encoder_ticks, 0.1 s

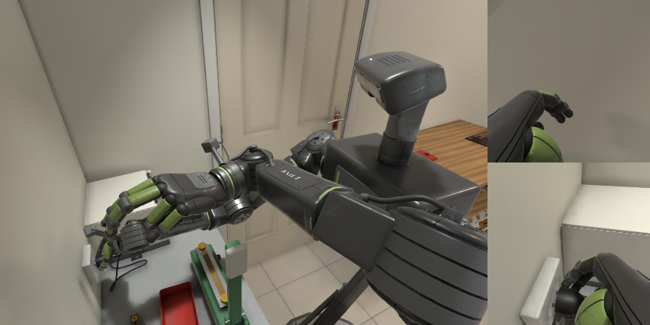R joints 58 5 -22 45 -22 -77 116, 735 -284 152, 58 2 -81, 1 -100 -2, 33, tips 11 25 123, 23 73 125, 6 73 125, -10 42 56, -22 42 51. L joints 126 15 -104 106 34 -102 115, 568 48 528, 80 14 -58, -50 -36 -79, 70, tips 15 -4 124, 24 -89 125, 7 -89 125, -10 -40 66, -21 -39 59. Torso joints 451. Base. Camera 514 378 814, -29 -81 -51, -94 34 -1
2706,2101,1793,2557,1795,1173,3368,33,11,25,123,23,73,125,6,73,125,-10,42,56,-22,42,51,3476,2216,859,3249,2437,889,3356,70,15,-4,124,24,-89,125,7,-89,125,-10,-40,66,-21,-39,59,451,0,0,2048

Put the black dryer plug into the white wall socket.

2690,2109,1793,2588,1798,1169,3358,35,12,24,123,23,74,125,6,74,125,-10,41,56,-22,42,51,3478,2217,861,3252,2438,886,3356,70,15,-4,124,24,-89,125,7,-90,125,-10,-40,66,-21,-39,59,451,0,0,2048
